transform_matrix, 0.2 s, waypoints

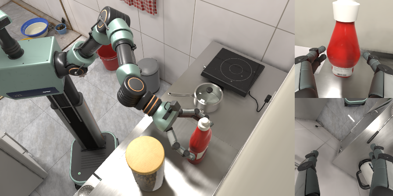R 659 -236 1213, 0 0 -100, 0 100 0, 126, tips 0 -75 146, 12 74 147, -12 74 147. L 587 665 1627, 55 74 -39, 80 -60 -1, 94, tips 0 58 146, 12 -53 147, -12 -53 147. Camera 874 531 2272, -57 1 -82, 11 99 -7
right matrix: -1.000 0.000 -0.003 0.659 0.000 1.000 -0.002 -0.236 0.003 -0.002 -1.000 1.213; gripper: 0.126; thumb: 0.000 -0.075 0.146; index: 0.012 0.074 0.147; middle: -0.012 0.074 0.147
left matrix: 0.241 0.799 0.551 0.587 0.310 -0.602 0.736 0.665 0.920 -0.007 -0.393 1.627; gripper: 0.094; thumb: 0.000 0.058 0.146; index: 0.012 -0.053 0.147; middle: -0.012 -0.053 0.147

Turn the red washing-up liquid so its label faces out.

right matrix: -1.000 0.001 -0.001 0.656 0.001 1.000 -0.001 -0.236 0.001 -0.001 -1.000 1.214
left matrix: 0.234 0.799 0.555 0.584 0.308 -0.602 0.737 0.665 0.922 -0.001 -0.387 1.628; gripper: 0.079; thumb: 0.000 0.051 0.146; index: 0.012 -0.042 0.147; middle: -0.012 -0.043 0.147
